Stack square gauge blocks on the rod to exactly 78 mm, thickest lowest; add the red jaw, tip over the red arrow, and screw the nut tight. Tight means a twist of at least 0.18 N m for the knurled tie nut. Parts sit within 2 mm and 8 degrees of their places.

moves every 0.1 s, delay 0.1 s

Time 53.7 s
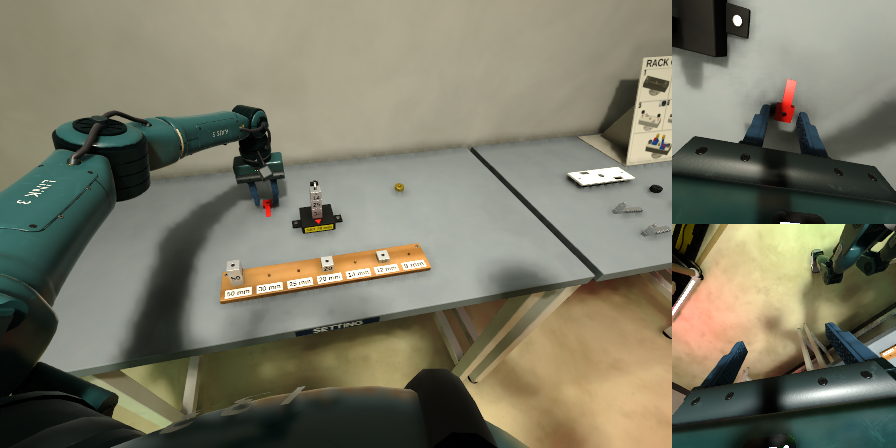C545 R617539214500600500405500531110e571493273 L452625392500600500402500481038e426549324 E518544

L500502500
hold
L500499500500500500462
hold
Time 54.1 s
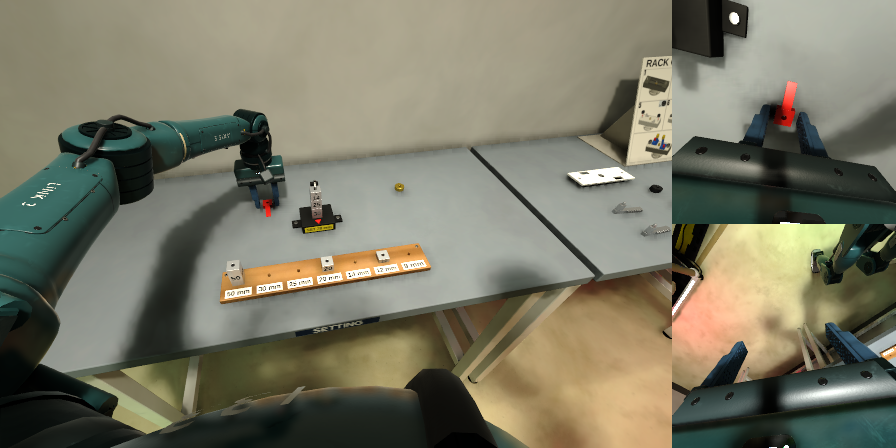C545 R617539214500600500405500531110e571493273 L452626392500600500402500481038e426550324 E518544

L500500500
hold
hold
hold
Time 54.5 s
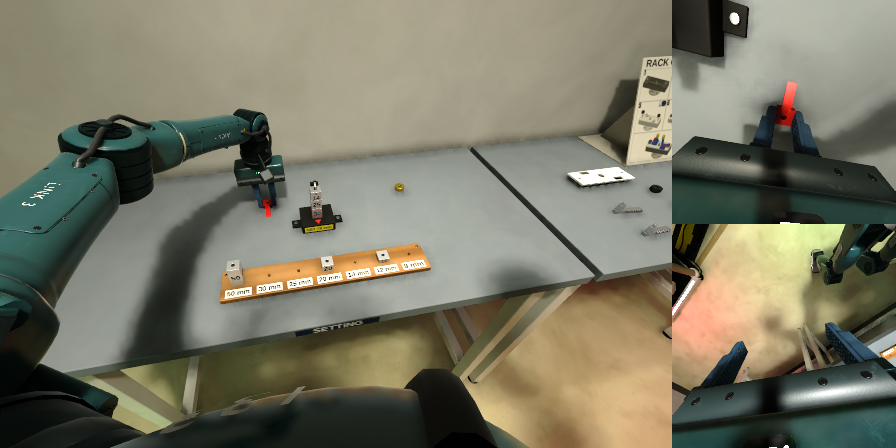C545 R617539214500600500405500531110e571493273 L452626392500600500402500481023e426550324 E518544

L500492500
L501483500
L505471498
L511462494
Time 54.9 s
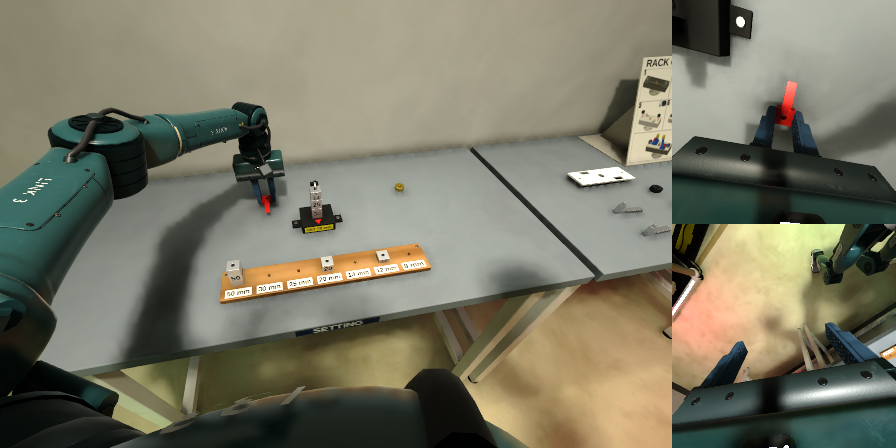C545 R617539214500600500405500531110e571493273 L453617391500600500402500481023e424546324 E518544

L515456493
L517455492
L520456491
L523460489
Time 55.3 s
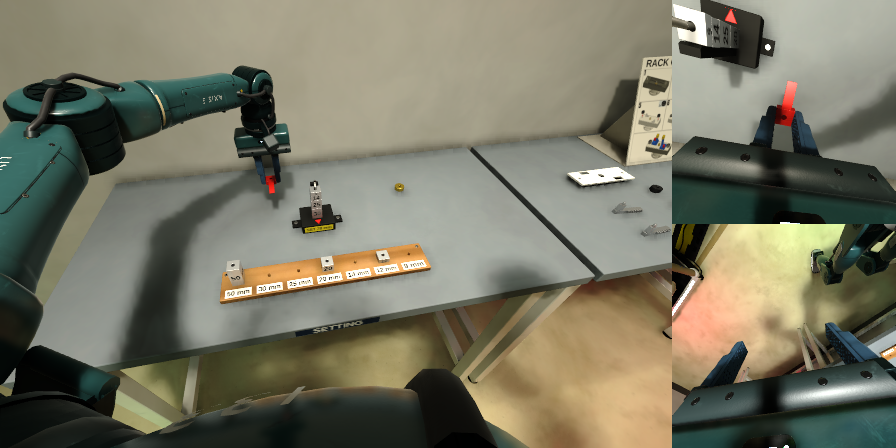C545 R617539214500600500405500531110e571493273 L460600388500600500402500481023e422536324 E518544

L530469485500501500500e505481500
L537478482e509485501
L542489480e513491502
L542496481e516496503
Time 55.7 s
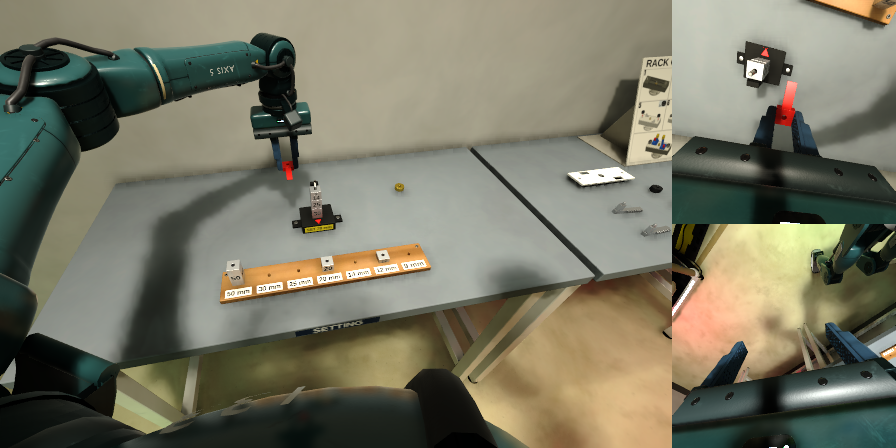C545 R617539214500600500405500531110e571493273 L475590381500600501402500482023e425530324 E518544

L532500485e514498503
L521500490
L510500495
hold
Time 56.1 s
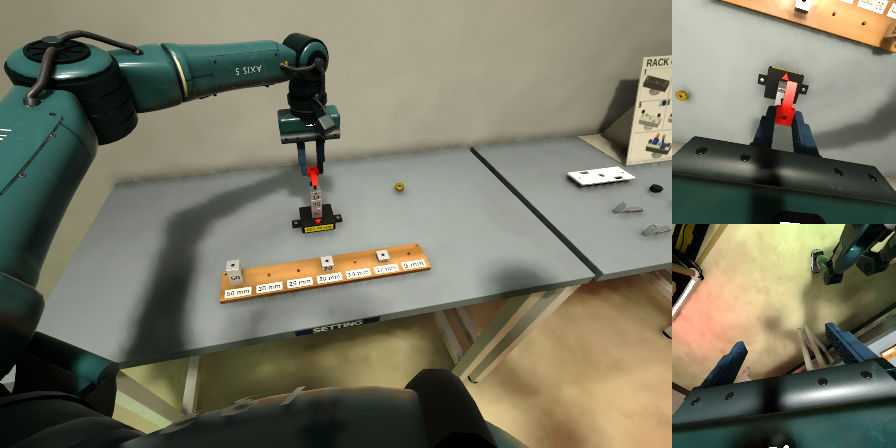C545 R617538214500600500405500531110e571493273 L485590376500600501402500482023e429529325 E518544

L501500500499501499500
L500500500
L500500500500500500500
hold
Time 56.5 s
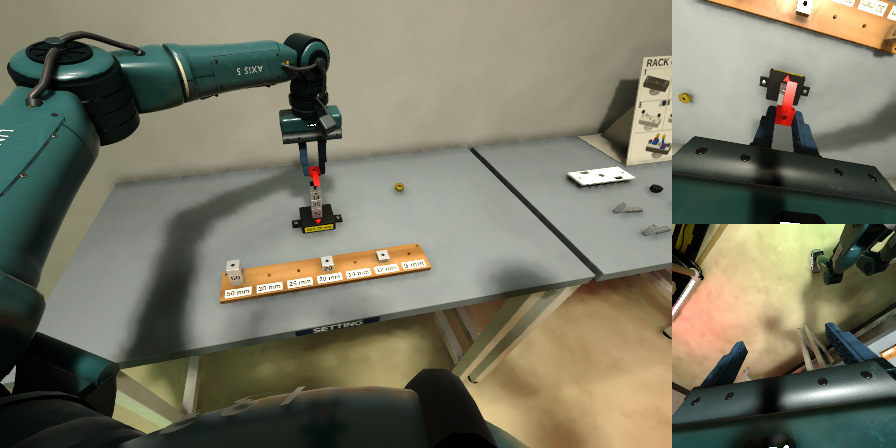C545 R617538214500600500405500531110e571493273 L485590376500600500402500482023e429529325 E518544

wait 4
L500504499
L500509499
L499510499
L500508500
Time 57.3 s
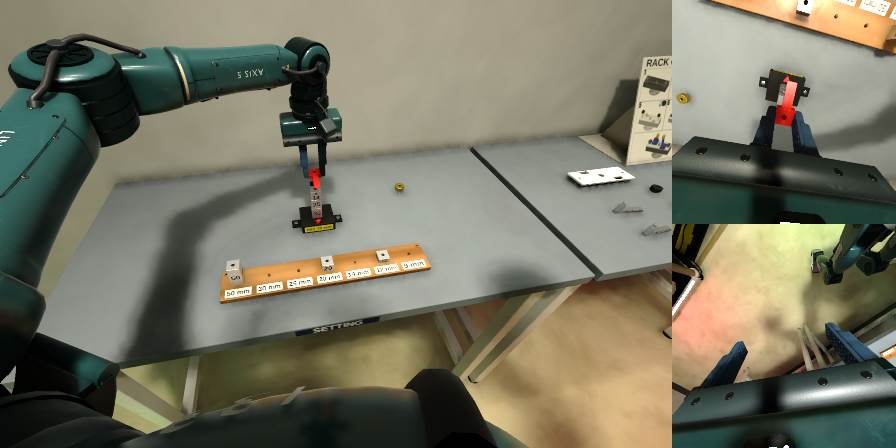C545 R617538214500600500405500531110e571493273 L485592376500600500402500482023e429531325 E518544

L500506500
L500505500
hold
hold
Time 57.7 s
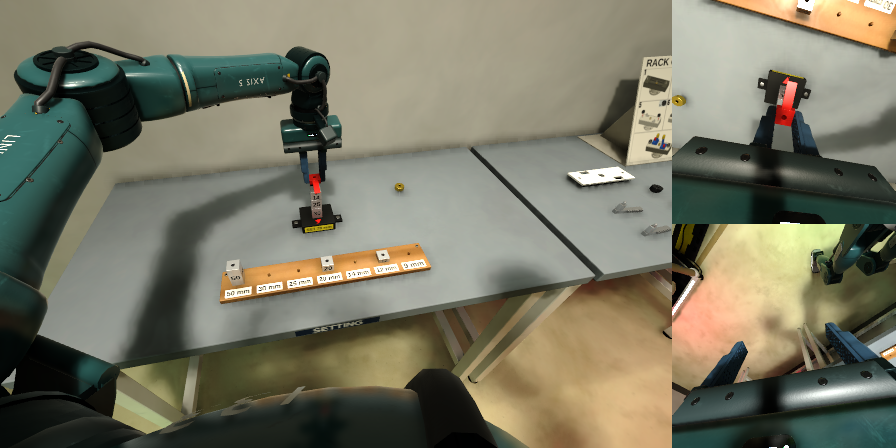C545 R617538214500600500405500531110e571493273 L485595376500600500402500482023e429532325 E518544

hold
L500506500
L500512500
L500513500
